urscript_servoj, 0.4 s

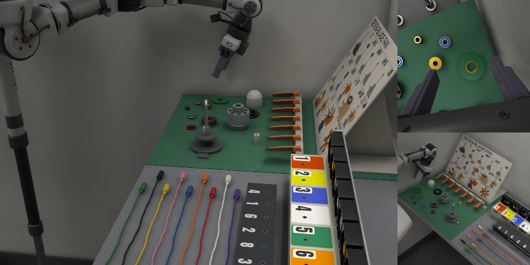R joints -59 101 105 60 -103 -107 11, 719 347 927, -41 6 -91, 16 99 0, 69. Torso joints 627. Base. Camera 909 -1207 1437, -15 90 -42, 99 16 -1
servoj([-1.0304, 1.7589, 1.8343, 1.0410, -1.7900, -1.8598, 0.1991])
rq_move(95)
set_torso([0.627])
set_base([0.000, 0.000, 0.0000])

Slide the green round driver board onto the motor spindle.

servoj([-1.0054, 1.7309, 1.8640, 1.0058, -1.7607, -1.8556, 0.2283])
